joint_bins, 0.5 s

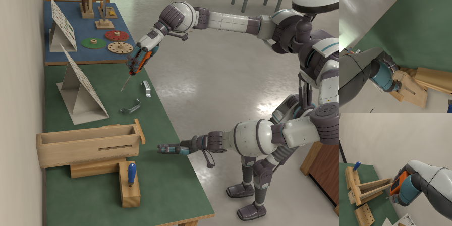R joints 111 21 -72 79 58 -59 18, 929 73 1238, 35 1 -94, 73 62 28, 36, tips 14 30 152, 30 84 155, 6 88 154. L joints 117 54 -131 101 -48 -12 13, 829 255 912, 99 -13 -6, 14 71 69, 39, tips 22 -28 153, 30 -88 155, 6 -87 155. Torso joints 485. Base. Camera 1193 1219 1888, -29 -75 -60, -96 26 13

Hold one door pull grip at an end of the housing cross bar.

129 129 127 128 130 131 127 44 128 128 128 128 128 128 128 128 128 132 81 123 124 210 100 151 61 128 127 128 128 129 128 128 129 128 129 128 128 128
